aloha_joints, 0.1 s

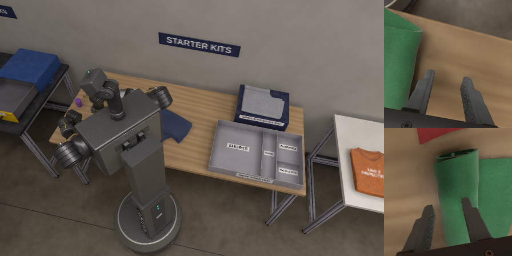R joints 47 1 -37 43 -73 -62 -27, 576 -94 63, 3 3 -100, -81 -59 -4, 37. L joints 30 -7 -10 62 -59 -94 18, 543 88 65, 3 2 -100, 81 59 4, 37. Torso joints 911. Base. Camera -715 313 1681, 40 -42 -81, -68 -73 5
[0.526, -0.129, -0.168, 1.086, -1.037, -1.633, 0.306, 0.33, 0.822, 0.014, -0.644, 0.755, -1.279, -1.075, -0.475, 0.34, 0.911, 0.000, 0.000, 0.000]

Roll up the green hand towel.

[0.525, -0.199, 0.001, 1.004, -1.077, -1.685, 0.246, 0.33, 0.921, -0.074, -0.669, 0.459, -1.178, -1.061, -0.615, 0.34, 0.911, 0.000, 0.000, 0.000]
